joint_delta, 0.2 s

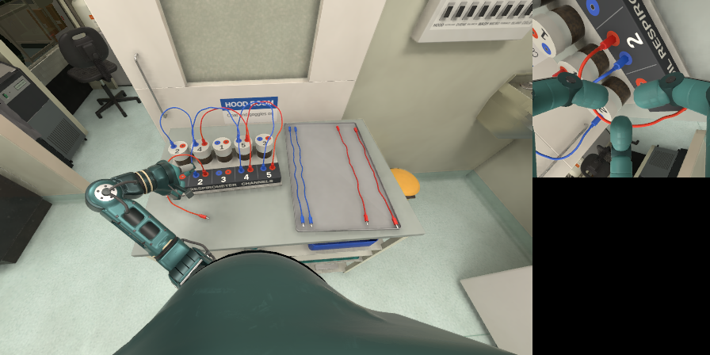R joints -47 31 99 -77 -108 -97, 525 210 1031, 58 -17 -80, -26 89 -38, 24, tips 0 -20 136, 17 10 137, -18 10 136. Torso joints 686. Base. Head -8 54. Camera 102 -10 1570, 58 -8 -81, -14 -99 0

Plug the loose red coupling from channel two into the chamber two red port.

R504493525540510409501t500500500i500500500m500500500 B500500500
